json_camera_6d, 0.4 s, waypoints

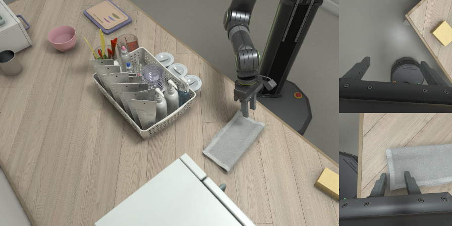R 289 -10 1071, 19 76 62, -66 57 -49, 38. L 743 75 795, 3 56 83, -100 -6 8, 110. Camera 953, -3 -56 -82
{"right": {"position": [0.289, -0.010, 1.071], "rotation": [0.723, 0.316, -0.615, -0.664, 0.566, -0.489], "gripper": 0.038}, "left": {"position": [0.743, 0.075, 0.795], "rotation": [-0.094, 0.824, -0.558, -0.995, -0.060, 0.080], "gripper": 0.110}}

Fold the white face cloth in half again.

{"right": {"position": [0.295, 0.011, 1.111], "rotation": [0.723, 0.316, -0.615, -0.664, 0.566, -0.489], "gripper": 0.038}, "left": {"position": [0.743, 0.075, 0.795], "rotation": [-0.094, 0.824, -0.559, -0.995, -0.060, 0.080], "gripper": 0.110}}
